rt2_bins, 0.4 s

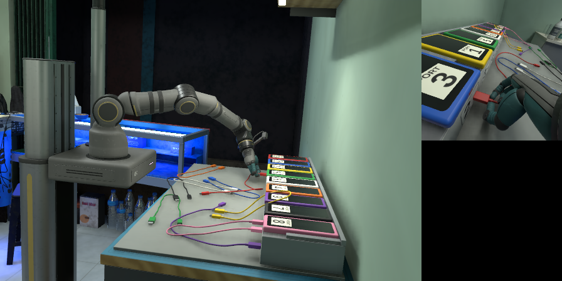R 575 223 875, 50 1 -86, -15 -98 -9, 0, tips 13 30 88, 15 50 91, 6 36 57. Base. Camera 618 -1233 1250, -16 97 -17, 98 17 6

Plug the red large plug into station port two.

0 109 128 145 128 128 141 207 128 127 128 127 130 128 127 129 130 128 128 128
